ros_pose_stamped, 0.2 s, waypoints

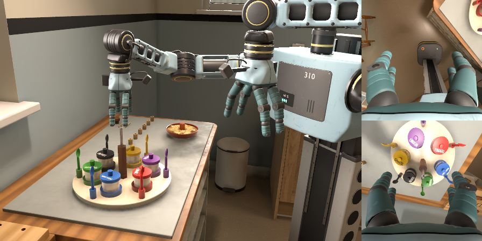R 582 -261 247, 1 -1 -100, 42 91 -1, 112, tips 19 -66 131, 19 66 131, -19 66 131, -19 -66 131. L 411 140 334, 0 0 -100, 0 -100 0, 112, tips 19 66 131, 19 -66 131, -19 -66 131, -19 66 131. Base. Camera 865 659 561, -44 -83 -33, -89 46 2
right_pose: {position: {x: 0.5823, y: -0.2615, z: 0.2472}, orientation: {x: 0.214, y: 0.977, z: -0.005, w: 0.004}}
right_gripper: {position: 0.1117}
right_thumb: {thumb_x: 0.0189, thumb_y: -0.0656, thumb_z: 0.1313}
right_index: {index_x: 0.0186, index_y: 0.0661, index_z: 0.1310}
right_middle: {middle_x: -0.0186, middle_y: 0.0657, middle_z: 0.1312}
right_ring: {ring_x: -0.0186, ring_y: -0.0662, ring_z: 0.1310}
left_pose: {position: {x: 0.4113, y: 0.1402, z: 0.3345}, orientation: {x: -1.000, y: 0.000, z: 0.001, w: 0.001}}
left_gripper: {position: 0.1117}
left_thumb: {thumb_x: 0.0186, thumb_y: 0.0661, thumb_z: 0.1310}
left_index: {index_x: 0.0186, index_y: -0.0661, index_z: 0.1310}
left_middle: {middle_x: -0.0186, middle_y: -0.0661, middle_z: 0.1310}
left_ring: {ring_x: -0.0186, ring_y: 0.0661, ring_z: 0.1310}
base: {forward: 0.0000, left: 0.0000, turn_left: 0.000}

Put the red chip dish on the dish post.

right_pose: {position: {x: 0.5027, y: -0.3244, z: 0.2706}, orientation: {x: 0.175, y: 0.985, z: -0.004, w: 0.003}}
right_thumb: {thumb_x: 0.0186, thumb_y: -0.0653, thumb_z: 0.1316}
right_index: {index_x: 0.0186, index_y: 0.0665, index_z: 0.1313}
right_middle: {middle_x: -0.0186, middle_y: 0.0655, middle_z: 0.1315}
right_ring: {ring_x: -0.0186, ring_y: -0.0664, ring_z: 0.1311}
left_pose: {position: {x: 0.4112, y: 0.1405, z: 0.3345}, orientation: {x: -1.000, y: 0.000, z: 0.001, w: 0.001}}
base: {forward: 0.0000, left: 0.0001, turn_left: 0.000}
